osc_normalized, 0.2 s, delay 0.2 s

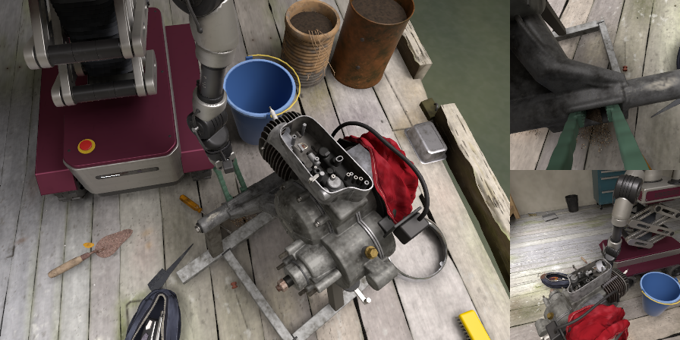R 467 304 227, 46 21 -86, 40 -92 -1, 30. Camera 888 230 1204, -45 12 -88, 20 98 4

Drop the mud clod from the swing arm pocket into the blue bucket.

[-0.016, -0.014, -0.002, 0.000, 0.000, 0.000, 0.37]
